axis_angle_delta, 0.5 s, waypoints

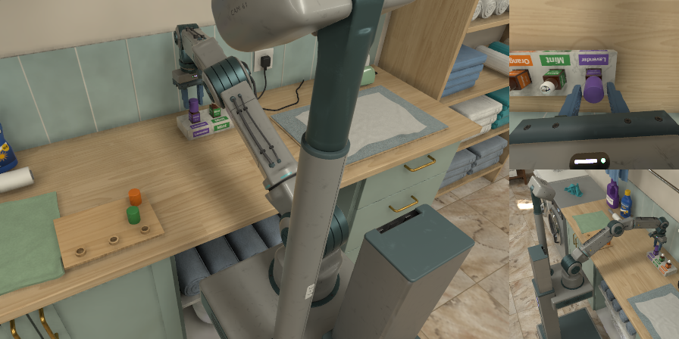R 741 -29 110, 0 0 -100, -7 100 0, 41. Base. Camera -323 397 778, 64 -41 -64, -51 -86 4

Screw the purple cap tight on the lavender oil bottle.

position: -0.1 0.0 0.0; rotation: 0.00 0.01 1.00 47.0
base: 0.0 0.0 0.0
